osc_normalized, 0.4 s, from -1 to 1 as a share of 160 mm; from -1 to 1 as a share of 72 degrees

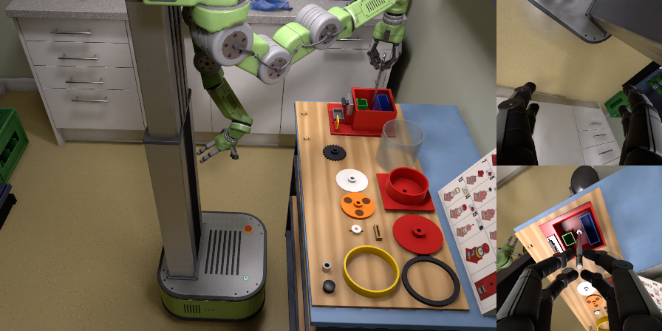R 568 155 1117, 0 0 -100, 92 -39 0, 12, tips 19 -14 147, 18 14 148, -18 9 146, -18 -9 146. L -2 258 590, -44 24 -87, -80 -55 25, 126, tips 18 74 147, 18 -74 147, -18 -74 147, -18 74 147. Base. Camera 177 -1184 1939, -2 71 -70, 100 4 1

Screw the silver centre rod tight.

[0.092, 0.012, -0.003, -0.002, 0.002, 0.683, 0.72, 0.000, 0.000, 0.000, 0.000, -0.007, -0.001, 0.000, 0.010, 0.000, 0.000, -0.013, 0.006, 0.000, 0.000, 0.000, 0.000, 0.000, 0.000, -1.00, 0.000, 0.000, 0.000, 0.000, 0.000, 0.000, 0.000, 0.000, 0.000, 0.000, 0.000, 0.000, 0.000, 0.000, 0.000]
